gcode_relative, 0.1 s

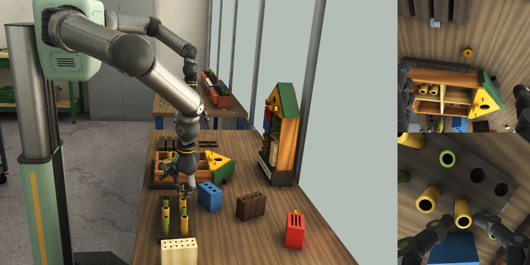R 441 -302 83, -4 7 -100, -56 83 8, 24, tips 0 -22 145, 23 100 132, 0 19 147, -23 102 130. L 504 198 181, 2 -30 -95, 100 6 0, 126, tips 0 75 145, 23 -74 147, 0 -74 147, -23 -74 147. Base. Camera 380 -1327 659, 10 94 -33, 100 -9 4

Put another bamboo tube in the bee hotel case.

T1 G91 G1 X0.0 Y0.0 Z0.0 A0.0 B0.0 C0.0 S3.2
T1 M100 (thumb) 0.0 -3.2 0.0
T1 M100 (middle) 0.0 2.7 0.1
